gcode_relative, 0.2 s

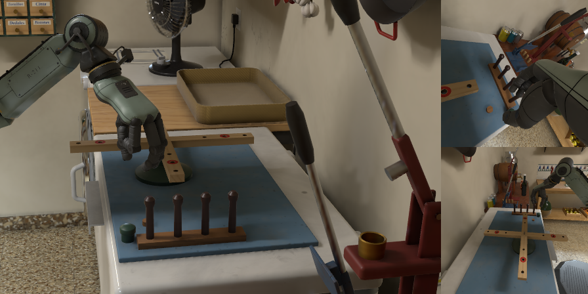R 577 -30 165, -1 2 -100, 78 -63 -2, 46, tips 19 24 149, 31 88 150, 8 88 150, -13 48 79. Base. Camera 758 -1337 681, -1 94 -35, 100 2 3

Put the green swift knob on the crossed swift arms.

G91 G1 X-3.4 Y-14.7 Z0.5 A-0.1 B0.0 C-8.3 S45.3
